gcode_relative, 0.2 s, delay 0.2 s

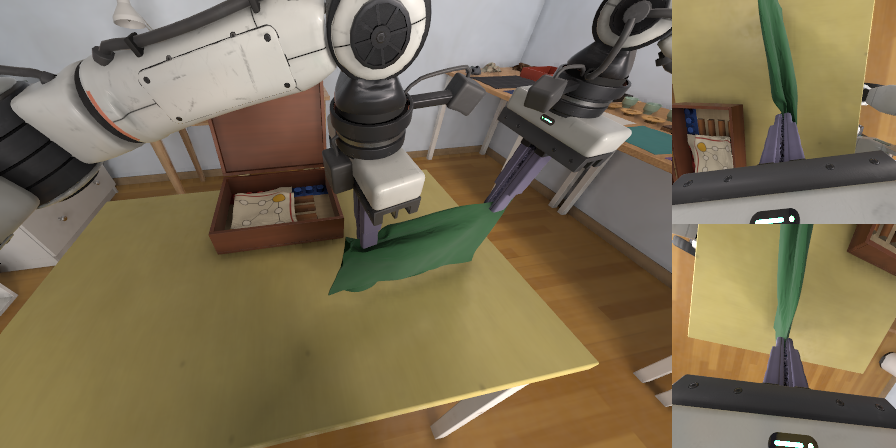R 503 -277 170, 15 5 -99, 93 34 16, 3. L 419 -46 171, 20 -8 -98, -93 -33 -16, 3. Base. Head 0 42. Camera 154 0 433, 74 0 -67, 0 -100 0

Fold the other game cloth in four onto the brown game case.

T1 G91 G1 X14.2 Y28.4 Z4.4 A1.6 B-3.1 C4.4 S1.8
T2 G91 G1 X-2.1 Y18.9 Z3.9 A1.4 B-3.1 C4.3 S0.0
